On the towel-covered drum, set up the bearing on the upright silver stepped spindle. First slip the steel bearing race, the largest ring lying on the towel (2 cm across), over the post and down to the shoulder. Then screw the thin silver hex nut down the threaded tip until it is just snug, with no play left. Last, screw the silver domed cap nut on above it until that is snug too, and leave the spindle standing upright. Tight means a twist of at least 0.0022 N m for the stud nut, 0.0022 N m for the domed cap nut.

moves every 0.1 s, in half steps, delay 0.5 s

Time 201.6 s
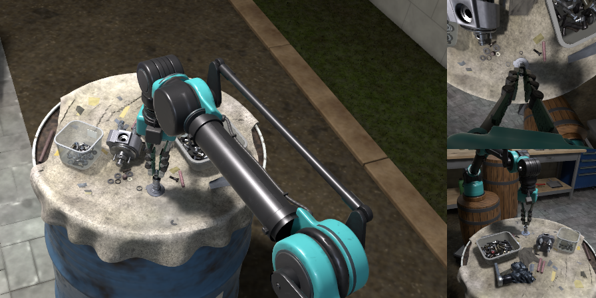C543 R487733475500600500598500479010

R501496497500606500500
R501496497500606500500
R501498497500608500500
R501498497500608500500
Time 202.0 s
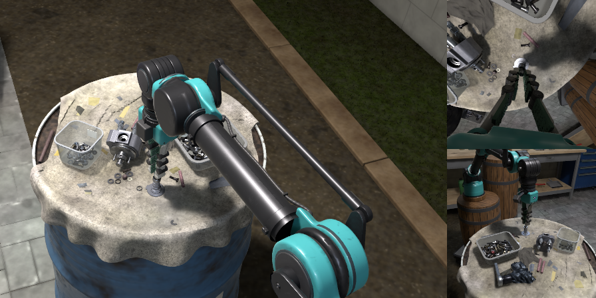C543 R487733475500600500559500419010

R501496497500606500500
R501496497500606500500
R502498499500608500500
R502498499500608500500
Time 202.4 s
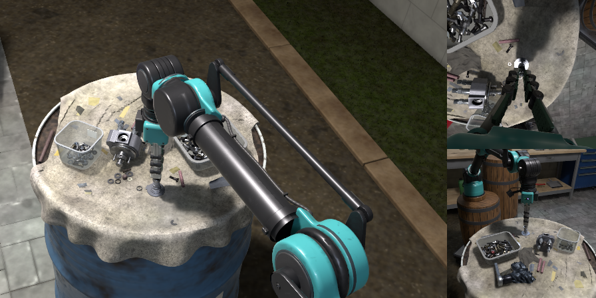C543 R487733475500600500482500402010

R501496497500608500500
R501498497500606500500
R501498497500606500500
R501496497500608500500
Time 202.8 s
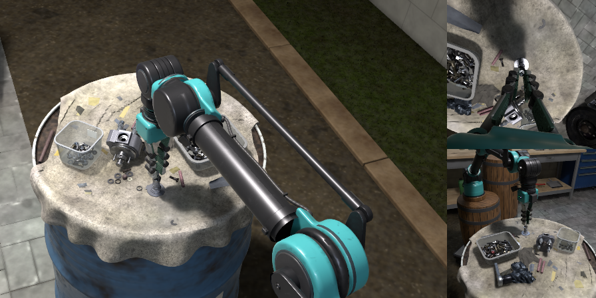C543 R487733475500600500417500444010

R501498497501608502500
R501498497501606502500
R502496499500606500500
R502496499500608500500
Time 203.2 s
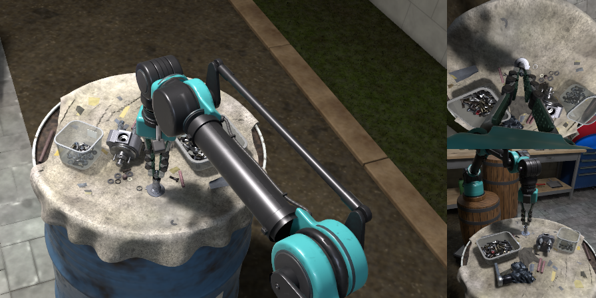C543 R487733475500600500402500521010

R501498497500608500500
R501498497500606500500
R501498497500606500500
R501498497500606500500
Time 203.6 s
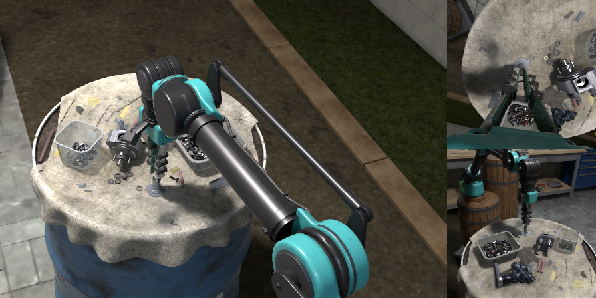C543 R487733475500600500448500585010

R501496497501576502500
R501496497500532500500
hold
R501498497500500500500
